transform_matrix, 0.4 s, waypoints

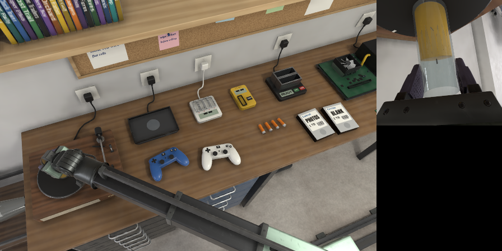R 715 705 173, 53 55 -64, -72 69 0, 55. Base. Camera 210 390 1018, 48 -19 -85, -35 -94 2
matrix: -0.444 -0.723 0.530 0.715 -0.464 0.691 0.554 0.705 -0.767 0.000 -0.642 0.173; gripper: 0.055
base: 0.000 0.000 0.000

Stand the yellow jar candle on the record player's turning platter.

matrix: -0.443 -0.722 0.531 0.715 -0.464 0.692 0.553 0.705 -0.767 -0.001 -0.642 0.173; gripper: 0.094
